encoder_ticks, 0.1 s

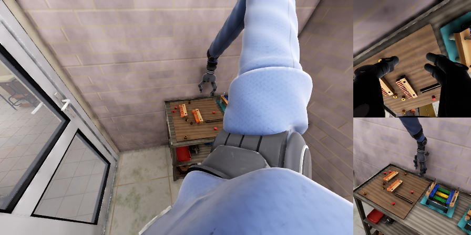R joints -35 130 -29 85 -20 36 -88, 561 -925 140, 0 -1 -100, -93 -37 0, 66, tips 0 -45 177, 15 44 178, -15 44 178. Torso joints 716. Base. Head -46 44. Camera 112 -69 734, 49 -51 -71, -72 -69 0
1647,3529,1717,3013,1825,2458,1048,66,0,-45,177,15,44,178,-15,44,178,716,0,0,2048,1524,2554

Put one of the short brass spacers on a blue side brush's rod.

1603,3530,1797,3018,1796,2436,1138,67,0,-45,177,15,44,178,-15,44,178,716,0,0,2048,1525,2554
